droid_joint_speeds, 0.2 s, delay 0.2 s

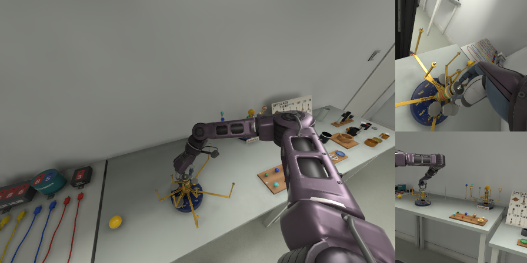R joints 93 48 -109 101 124 -54 -68, 432 -105 158, 0 -1 -100, -25 97 -1, 21, tips 13 16 104, 13 63 105, 5 36 62, -8 34 56, -18 33 49. Torso joints 705. Base. Camera 130 -36 638, 72 -29 -63, -38 -93 0

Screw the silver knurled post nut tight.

[-0.01, -0.01, 0.01, -0.02, 0.02, -0.01, -0.03, 0.74, 0.000, 0.000, 0.000, 0.000, 0.000, 0.000, 0.000, 0.000, 0.000, 0.000, 0.000, 0.000, 0.000, 0.000, 0.000, 0.000, 0.000, 0.000, 0.00]
